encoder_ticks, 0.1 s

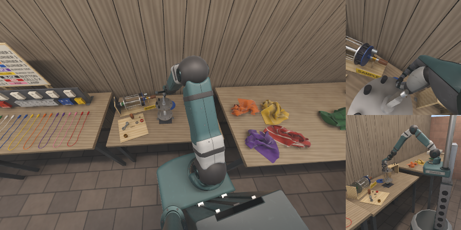R joints -2 40 104 -5 18, 675 47 246, 8 19 -98, 98 -21 4, 1, tips 16 36 124, 16 59 125, 7 45 63. Torso joints 704. Camera 10 154 926, 56 -15 -82, -26 -96 0
2025,2498,3235,1995,2254,1,16,36,124,16,59,125,7,45,63,704

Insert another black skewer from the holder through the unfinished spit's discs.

2025,2504,3233,1990,2254,0,17,47,120,18,49,121,7,45,62,704
